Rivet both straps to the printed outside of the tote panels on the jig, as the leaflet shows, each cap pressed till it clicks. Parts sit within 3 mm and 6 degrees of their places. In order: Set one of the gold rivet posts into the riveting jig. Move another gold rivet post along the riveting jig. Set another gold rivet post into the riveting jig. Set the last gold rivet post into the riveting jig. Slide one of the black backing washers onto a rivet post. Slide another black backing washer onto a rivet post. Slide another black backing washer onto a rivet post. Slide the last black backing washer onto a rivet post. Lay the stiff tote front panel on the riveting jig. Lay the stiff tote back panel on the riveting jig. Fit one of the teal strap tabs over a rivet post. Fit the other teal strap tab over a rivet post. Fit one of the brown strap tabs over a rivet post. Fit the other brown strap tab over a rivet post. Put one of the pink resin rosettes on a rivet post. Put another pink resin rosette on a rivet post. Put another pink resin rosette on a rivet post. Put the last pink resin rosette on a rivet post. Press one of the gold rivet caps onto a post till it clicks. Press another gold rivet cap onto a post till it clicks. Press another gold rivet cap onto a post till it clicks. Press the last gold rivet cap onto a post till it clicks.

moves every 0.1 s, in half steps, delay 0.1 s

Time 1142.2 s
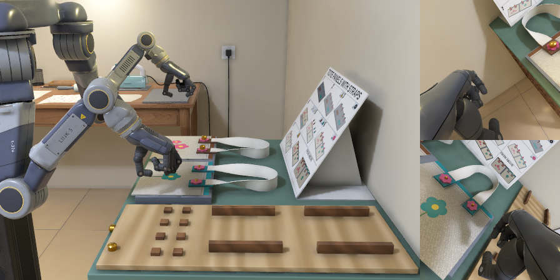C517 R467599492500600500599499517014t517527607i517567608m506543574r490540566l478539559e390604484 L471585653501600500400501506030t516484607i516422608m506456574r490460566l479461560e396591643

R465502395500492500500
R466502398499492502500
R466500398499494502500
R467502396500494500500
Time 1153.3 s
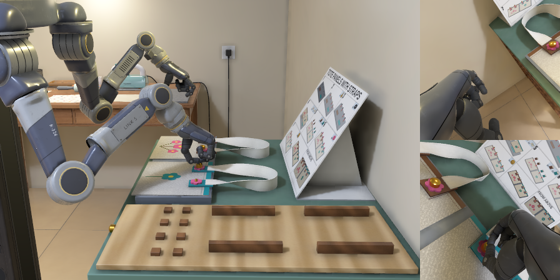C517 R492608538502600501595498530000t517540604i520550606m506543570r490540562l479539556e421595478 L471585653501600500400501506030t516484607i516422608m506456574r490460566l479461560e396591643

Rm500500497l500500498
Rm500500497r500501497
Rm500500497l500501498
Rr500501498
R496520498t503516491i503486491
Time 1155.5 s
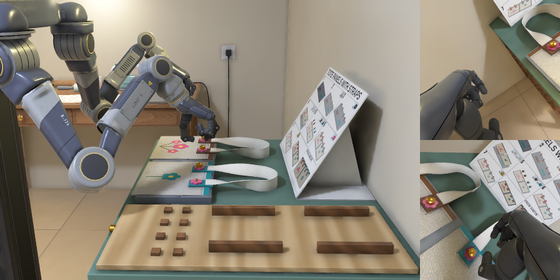C517 R492592538500600500595500530015t518526607i517568609m507543574r490540566l479539560e433587477 L471585653500600500400500506030t516484607i516422608m506456574r490460566l479461560e396591643

Rt499470515i498530513
Rt500471507i500523504
Rt499481500i501512499
Rt498491498i501506498
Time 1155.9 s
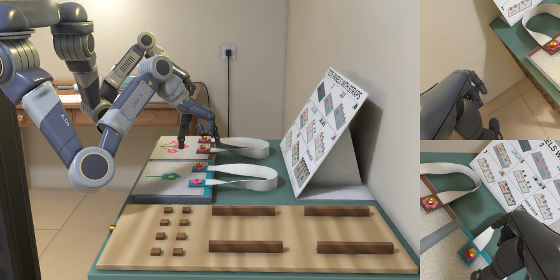C517 R492592538500600500595500530064t517493624i515601625m507543574r490540566l479539560e433587477 L471585653500600500400500506030t516484607i516422608m506456574r490460566l479461560e396591643

hold
hold
Ri500501500
B497500500
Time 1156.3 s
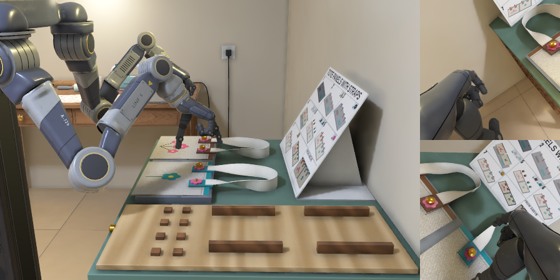C517 R492592538500600500595500530071t515488623i515605623m507543574r490540566l479539560e433587477 L471585653500600500400500506030t516484607i516422608m506456574r490460566l479461560e396591643

B487500500
L496498498500500500500 B472500501
L489494499 B459500502
B449500502
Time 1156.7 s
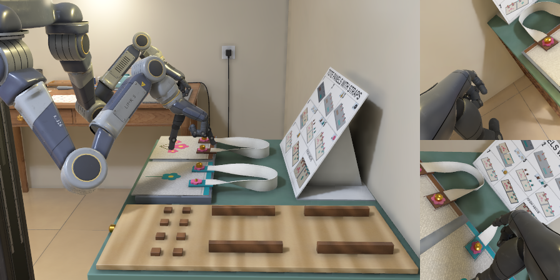C517 R484592539500600500595500530072t515488623i515606624m507543574r490540566l479539560e427587478 L464586654500600500400500506030t516484607i516422608m506456574r490460566l479461560e390591643

B444500502
B445500502
B450500502
B459501502
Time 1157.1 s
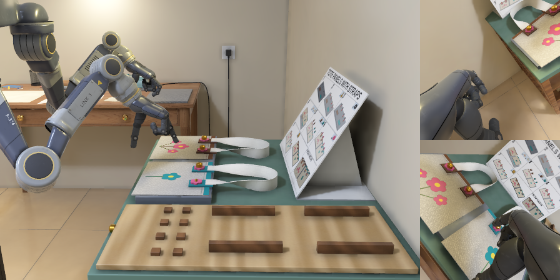C517 R458591541501600500595499531072t515488623i515606624m507543574r490540566l479539560e404587479 L437585656501600500400501505030t516484607i516422608m506456574r490460566l479461560e366591645

B471501501
B486500500
hold
hold
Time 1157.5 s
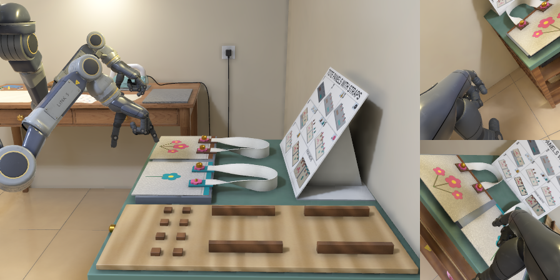C517 R447591542501600500595499531072t515488623i515606624m507543574r490540566l479539560e391587480 L426585657501600500400501505030t516484607i516422608m506456574r490460566l479461560e352591646

hold
hold
hold
R496498498 L496498498
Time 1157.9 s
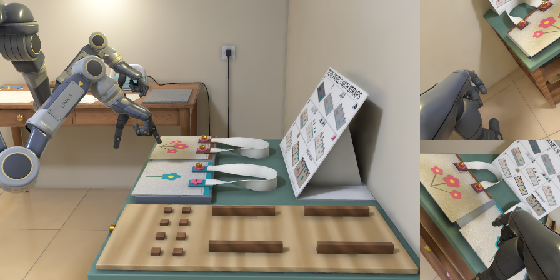C517 R449592542500600500595500531072t515488623i515606624m507543574r490540566l479539560e391587480 L427585657500600500400500505030t516484607i516422608m506456574r490460566l479461560e352591646

hold
hold
hold
hold
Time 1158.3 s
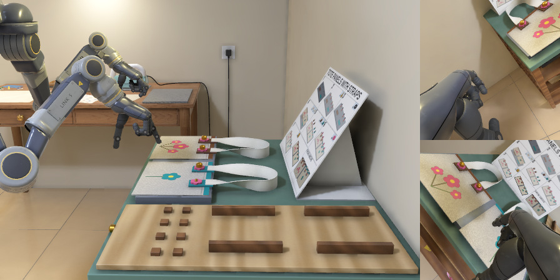C517 R449592542500600500595500531072t515488623i515606624m507543574r490540566l479539560e391587480 L427586656500600500400500505030t516484607i516422608m506456574r490460566l479461560e352591646

hold
R491498478499492497500t500511502i500496502
R487500454496484496500t500518502i500489502
R482500433494476495500t500516501i500489501
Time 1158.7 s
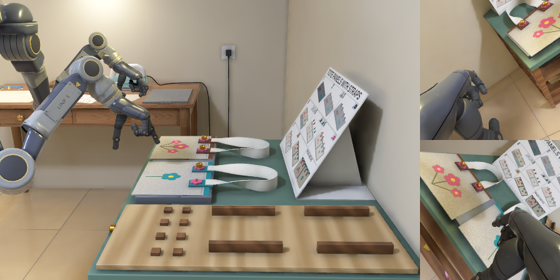C517 R448592539502600499594499535064t515494624i515603625m507543574r490540566l479539560e389588479 L427586657500600500400500505030t516484607i516422608m506456574r490460566l479461560e352591646

R480498419493468492500t500512500i500491500
R478500413493466492500t500512500i500495499
R477500412493468492500t500516500i500491499
R477500412491468491500t500513500i500490500e443510467
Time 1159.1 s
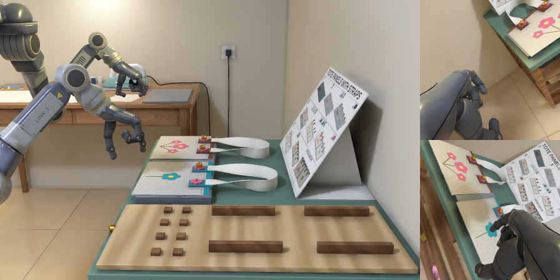C517 R444592521508599495583496556039t515512625i515590626m507543574r490540566l479539560e377592471 L427585656500600500400500505030t516484607i516422608m506456574r490460566l479461560e352591646

R478500411491466491500t500510500i500490500
R478498411491466491500t500501500i500488500
R478498411491466491500t500501500i500488500
R477500412492466494500i500499500
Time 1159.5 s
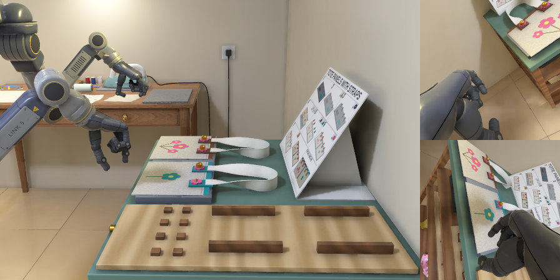C517 R440591501518598492566494575022t515523625i515575626m507543574r490540566l479539560e365595465 L427585656500600500400500505030t516484607i516422608m506456574r490460566l479461560e352591646

R479502411492466494500t501511498i501493498m500500499r500500499l500500499
R479502411491466491500t500502500i500496500m499500500r499500500l501500500
R479502411491468491500t500505499i500491499m500500499r500500499l500500499
R480508410490468493500t499497501i499500501m500500501r500500501l500500501
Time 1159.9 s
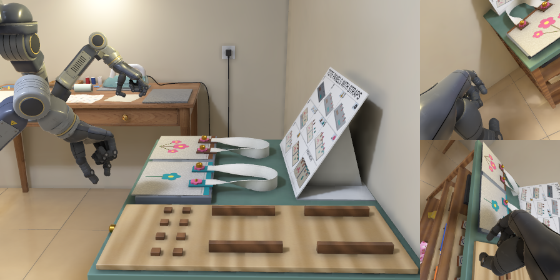C517 R436592481527596491543496590013t516528624i516568625m506543574r490540566l479539559e358594461 L427585656500600500400500505030t516484607i516422608m506456574r490460566l479461560e352591646

R484516416490468493500i499501500
R493524438494478495500
R500528464496488498500t500499500e491494491
R503518486498494499500e495496493
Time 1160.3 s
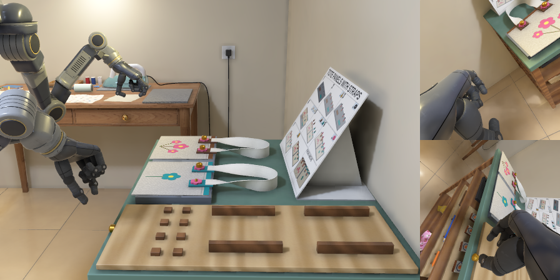C517 R434596465533594493525499597015t515526625i515568625m506543574r490540566l479539560e355592456 L427585656500600500400500505030t516484607i516422608m506456574r490460566l479461560e352591646

R500506496
hold
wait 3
R499498502
R501498503
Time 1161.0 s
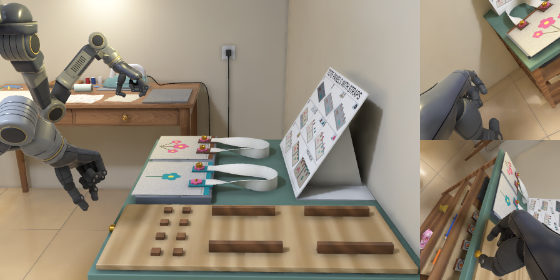C517 R434598464533594493523500597015t515526625i515568625m506543575r490540566l479539560e354591455 L427585656500600500400500505030t516484607i516422608m506456574r490460566l479461560e352591646

hold
hold
hold
R497504501497498492500
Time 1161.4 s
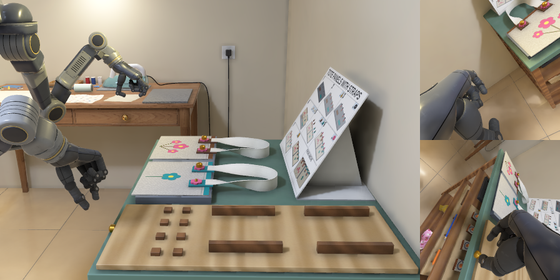C517 R435598465533594492523500597015t515526625i515568625m506543575r490540566l479539560e354591455 L427585656500600500400500505030t516484607i516422608m506456574r490460566l479461560e352591646

R497510501497494483500
R496512498496492476500
R496514498496492473500
R498518499496492473500
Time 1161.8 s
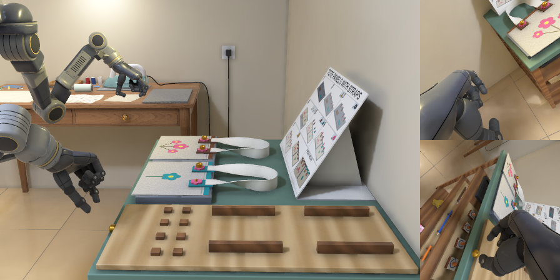C517 R435600464546588492519499598015t515526625i515568625m506543575r490540566l479539560e351594460 L427585656500600500400500505030t516484607i516422608m506456574r490460566l479461560e352591646

R498518499496490473500
R498518499496490473500
R499518497496492471500
R501520498496492473500
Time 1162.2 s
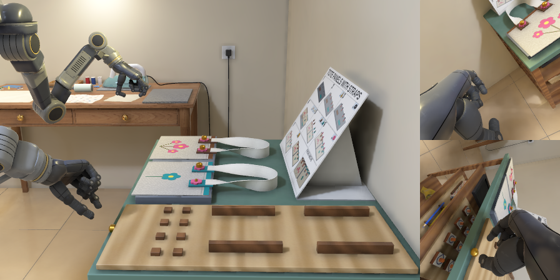C517 R436604464564576494512499599015t515526625i515568625m506543575r490540566l479539560e346599470 L427585656500600500400500505030t516484607i516422608m506456574r490460566l479461560e352591646

R504524497495492475500
R513528497497494483500
R519528498499498493500
R512518499499498497500
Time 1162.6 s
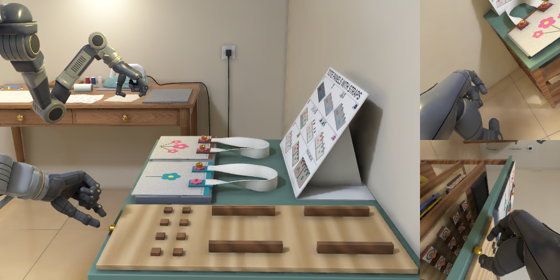C517 R439609464576565495507500600015t515526625i515568625m506543575r490540566l479539560e344602479 L427585656500600500400500505030t516484607i516422608m506456574r490460566l479461560e352591646

hold
hold
hold
hold
R507506499
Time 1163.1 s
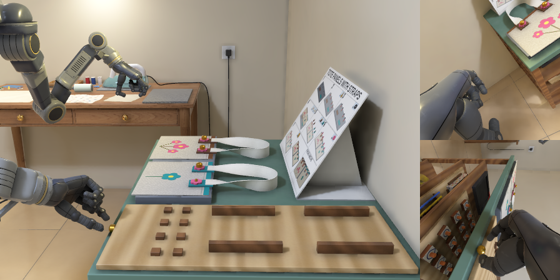C517 R440610464576564496506500600015t515526625i515568625m506543575r490540566l479539560e344602479 L427585656500600500400500505030t516484607i516422608m506456574r490460566l479461560e352591646

R516512499
R519514498
R517514497
R510508498
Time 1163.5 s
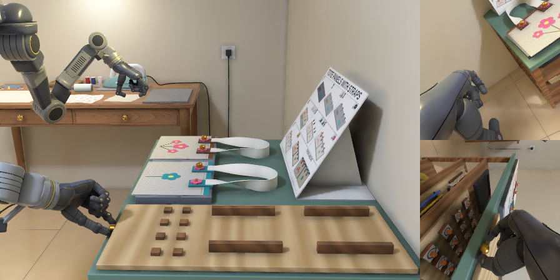C517 R443613464576565496506500600015t515526625i515568625m506543575r490540566l479539560e345602477 L427585656500600500400500505030t516484607i516422608m506456574r490460566l479461560e352591646

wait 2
Rt499499500
hold
R503500499
R505500498
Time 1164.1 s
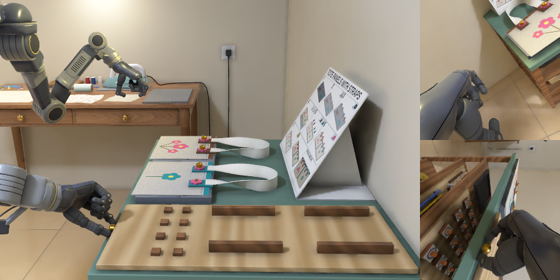C517 R444614464576565496506500600015t516526624i515568625m506543575r490540566l479539560e345601476 L427585656500600500400500505030t516484607i516422608m506456574r490460566l479461560e352591646

Rt498499500
Ri499502501
hold
hold
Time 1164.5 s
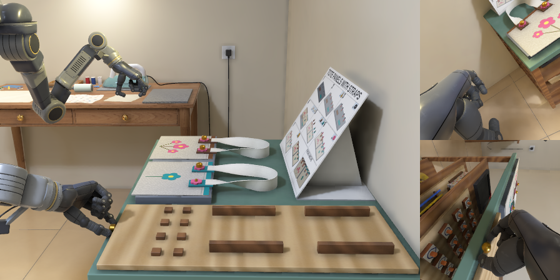C517 R444614464576565496506500600015t516525624i515567625m506543575r490540566l479539560e345601476 L427585656500600500400500505030t516484607i516422608m506456574r490460566l479461560e352591646

hold
R507502499
Rt497499500
R507500499i499503500
hold
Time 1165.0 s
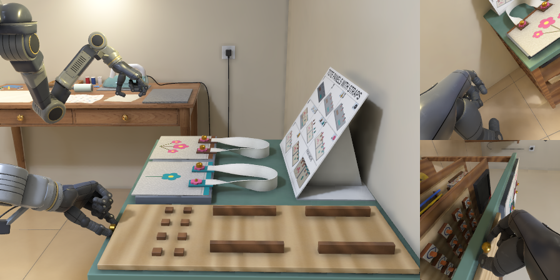C517 R444614464576565496506500600015t515525624i515567626m506543575r490540566l479539560e345601476 L427585656500600500400500505030t516484607i516422608m506456574r490460566l479461560e352591646

hold
R500500500
R497500501
hold
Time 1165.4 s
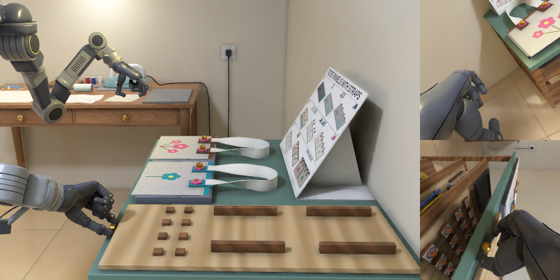C517 R445614464576565496506500600015t515526624i515568625m506543575r490540566l479539560e346601476 L427585656500600500400500505030t516484607i516422608m506456574r490460566l479461560e352591646

hold
Ri500499500
hold
Rt499499500
R497500501
Rt500504500i500495500
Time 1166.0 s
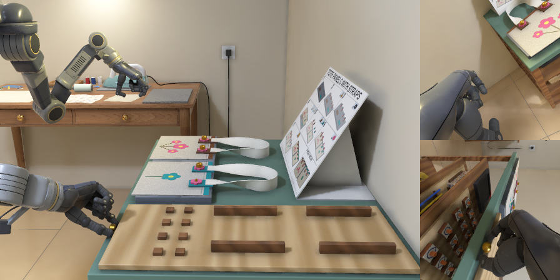C517 R444614464576565496506500600016t514525624i515569626m506543575r490540566l479539560e345601476 L427585656500600500400500505030t516484607i516422608m506456574r490460566l479461560e352591646

Rt501505500i501494500
Rt501505500i500494500
Rt501505500i501494500
Ri500494500
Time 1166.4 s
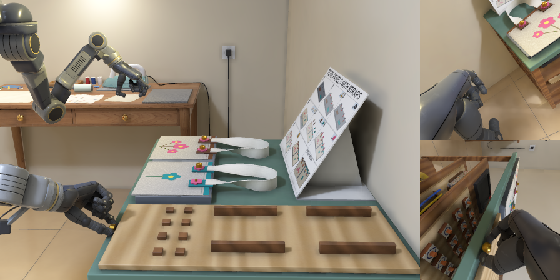C517 R444614464576564496506500600008t515530624i515563626m506543575r490540566l479539560e345602476 L427585656500600500400500505030t516484607i516422608m506456574r490460566l479461560e352591646

Rt500504500i501494500
Rt500503499i500496498m500500499r500500499l500500499
Rt501507498i502492497m500500498r500500498l500500498
Rt501512496i502489495m500500497r500500497l501500497
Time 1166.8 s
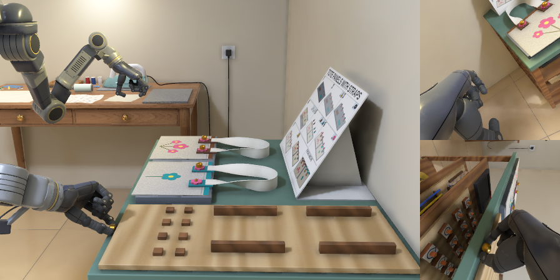C517 R444614464576564496506500600006t515531625i516560626m506543574r490540566l478539560e345602476 L427585656500600500400500505030t516484607i516422608m506456574r490460566l479461560e352591646

Rm500500497r500500497
Rt501512497i501489497m500500497r500500497l501501497
Rm500500497r500500497
Rm500500497r500500497l500500498
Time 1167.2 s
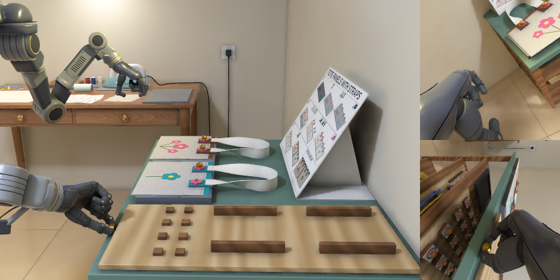C517 R444614464576565496506500600005t515532624i516559625m507543570r490540562l479540556e345602476 L427585656500600500400500505030t516484607i516422608m506456574r490460566l479461560e352591646

Rm500500497r500500497l500500498
hold
R498496499m500500497r500501497l500501498
R498480499504504504500
R500464500507508508500i502489496m500500497l500501498
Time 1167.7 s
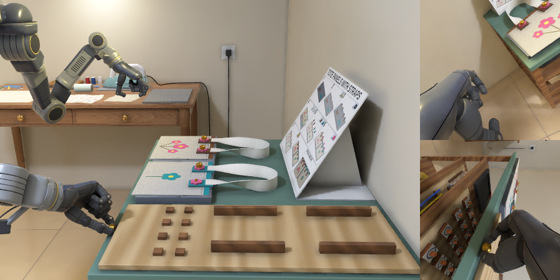C517 R444613464576565496506499600005t515532624i516559626m507544566r490541558l479541553e345602476 L427585656500600500400500505030t516484607i516422608m506456574r490460566l479461560e352591646

R503462504508508511500m500501498r499501499e505490471
R505468507510508512500e507488468
R514476512513512515500
R523482521515514519500t502512496m500501499r500502499l500501499
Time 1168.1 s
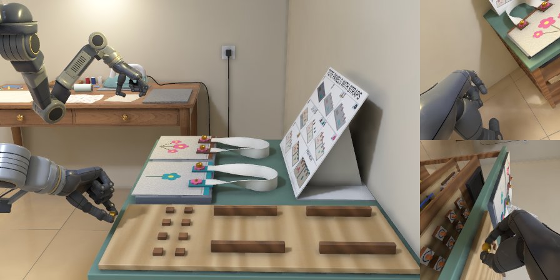C517 R445606465569572495514493599005t515532624i516559625m507545564r490542557l478541551e347600471 L427585656500600500400500505030t516484607i516422608m506456574r490460566l479461560e352591646

R530486526519516521500
R533488528520518523500
R535490529520518523500
R534490530520518523500
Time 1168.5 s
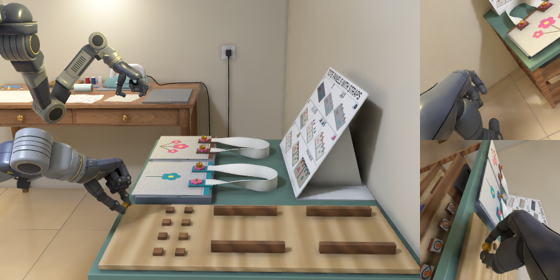C517 R452604471555583498528484595005t515532624i516559625m507545563r490543556l478542551e353597465 L427585656500600500400500505030t516484607i516422608m506456574r490460566l479461560e352591646

R534490530520518523500
R537490529520518523500
R537490529520518523500
R535490529520518523500
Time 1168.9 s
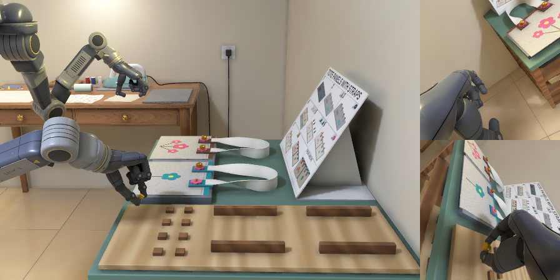C517 R460602478538592505545477586005t515532624i516559625m507545563r490543556l478542550e362593460 L427585656500600500400500505030t516484607i516422608m506456574r490460566l479461560e352591646

R535490529520520523500
R535492529520520523500
R535492529520518523500
R535492529520518523500
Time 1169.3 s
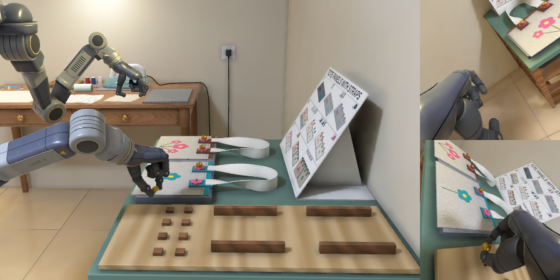C517 R468601485521597515561475575005t515532624i516559625m507545563r490543556l478542550e371588458 L427585656500600500400500505030t516484607i516422608m506456574r490460566l479461560e352591646

R535492529520518523500
R535492529520518523500
R535492529520518523500
R533492528520518523500
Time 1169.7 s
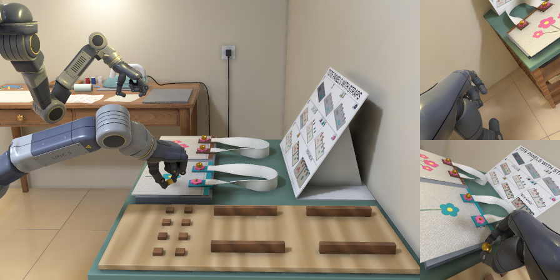C517 R475599492506596528576477562005t515532624i516559625m507545563r490543556l478542550e381583459 L427585656500600500400500505030t516484607i516422608m506456574r490460566l479461560e352591646

R533492528520518523500
R535494529520520523500
R535494529520520523500e536474509
R533494528520518523500
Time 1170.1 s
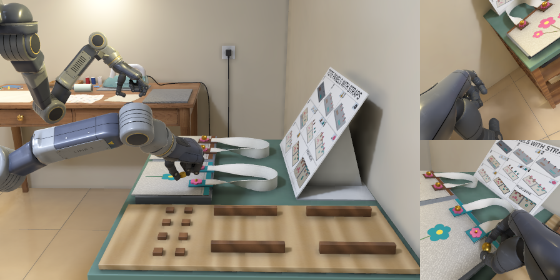C517 R483598500493590543587485547005t515532624i516559625m507545563r490543556l478542550e390578461 L427585656500600500400500505030t516484607i516422608m506456574r490460566l479461560e352591646

R533496528520518523500
R531502527518518522500
R525506521515514519500
R517512515512510513500
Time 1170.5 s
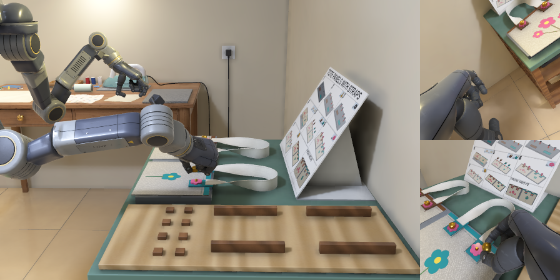C517 R490597506483581557594496533005t515532624i516559625m507545563r490543556l478542550e398573465 L427585656500600500400500505030t516484607i516422608m506456574r490460566l479461560e352591646

R512522508507508508500
R506530505504506504500
R501520503
hold
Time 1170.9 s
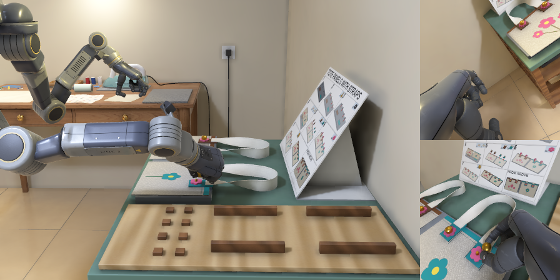C517 R493603509482576562596500528005t515532624i516559625m507545563r490543556l478542550e400572468 L427585656500600500400500505030t516484607i516422608m506456574r490460566l479461560e352591646

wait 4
R496498498
hold
hold
hold
R493500510496500504500
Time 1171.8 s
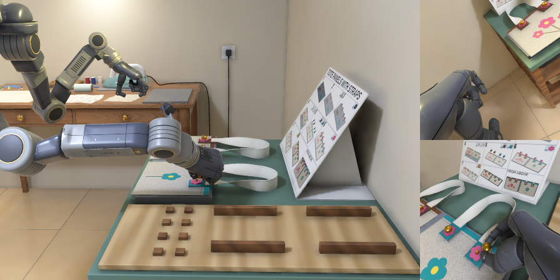C517 R493603509482577562596500528005t515532624i516559625m507545563r490543556l478542550e400573468 L427585656500600500400500505030t516484607i516422608m506456574r490460566l479461560e352591646

R488504519489500508500
R487506522492500507500
R487506521
R490508511
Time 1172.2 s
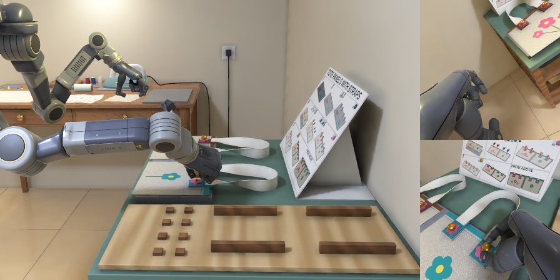C517 R491604512479579558596505528005t515532624i516559625m507545563r490543556l478542550e400573469 L427585656500600500400500505030t516484607i516422608m506456574r490460566l479461560e352591646

R495508502
R498506499
R498506499
R498504499
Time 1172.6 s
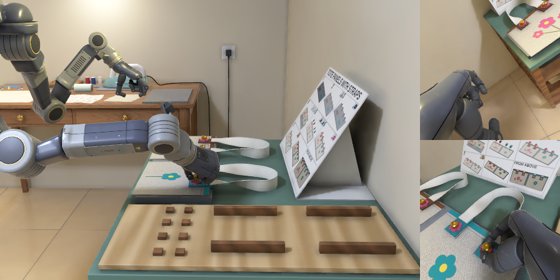C517 R490606513478579558596506528005t515532624i516559625m507545563r490543556l478542550e399574469 L427585656500600500400500505030t516484607i516422608m506456574r490460566l479461560e352591646

Rt501508498i501492498
Rt500503499i500497499
Rt500499500i500501500
Rt500498500i500503500 L498498499
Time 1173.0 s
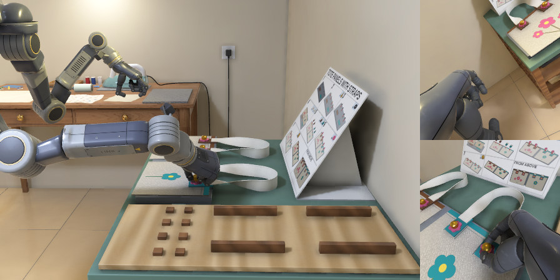C517 R490606513479579558596506528006t515531624i516559626m507545563r490543556l478542550e399574469 L427585656500600500400500505030t516484607i516422608m506456574r490460566l479461560e352591646

Rt500498500i499504500
Rt500497500i499506500
Rt501494500i499510500m500498503r500498504l500498503
R498502499t500496500i499511501m500499504r500499503l501497504
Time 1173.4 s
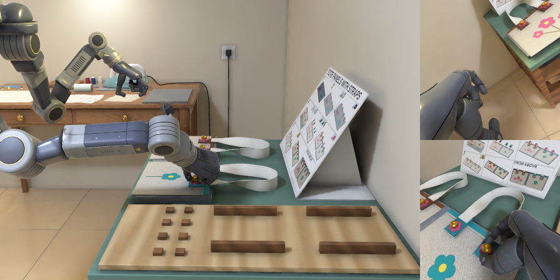C517 R490606513479579558596506528010t515528624i516561625m507545563r490543556l478542550e399574469 L427585656500600500400500505030t516484607i516422608m506456574r490460566l479461560e352591646

Rt500499500i499507500m500499507r500498507l500499504
Ri500501500m499500506r500499504l500500502
Ri500499500m499500506r500500504l500500502
Ri500498500m500499503r500500502
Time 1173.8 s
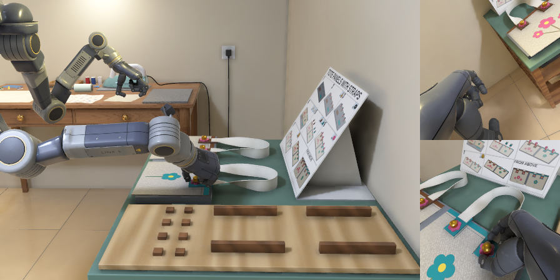C517 R490607513478579558596506528018t515525624i515571625m507544569r490541561l478540555e399574469 L427585656500600500400500505030t516484607i516422608m506456574r490460566l479461560e352591646

Rm500500502r500500502l501500502
Rm500500502r500500502
Rr500500502l500500502
R498496499r500499501
R496486500495500497500
R495476502489500495500l501500501
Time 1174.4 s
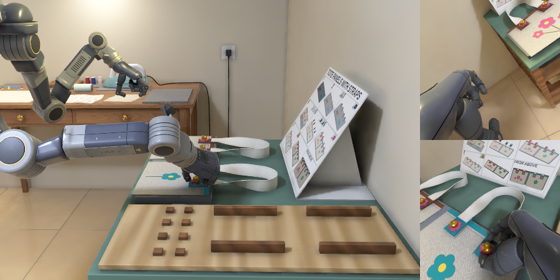C517 R490606513478579558596506528016t515525624i515570625m506543574r490541566l478540558e399574469 L427585656500600500400500505030t516484607i516422608m506456574r490460566l479461560e352591646

R496480503480500490500
R496488503471500486500
R496494504468500484500l500499501e493498487
R495494506468500484500
